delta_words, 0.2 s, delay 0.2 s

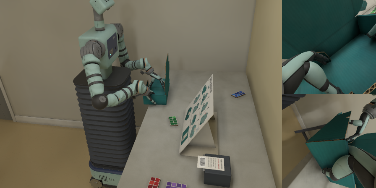R 37 905 1472, 48 86 -20, 32 4 95, 4, tips 12 31 103, 18 47 103, 3 49 104. L 60 890 1654, -4 97 -22, -98 1 20, 81, tips 14 14 102, 18 -91 103, 4 -89 106. Base. Camera 922, -3 49 87, 100 7 0

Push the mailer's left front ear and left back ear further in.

R down 5 near 1 tipnear 1 tipright 1 close 4t504522489i499488494m501495497 L right 7 up 10 away 29 tipaway 0 close 25t500472505i499518504m500511500
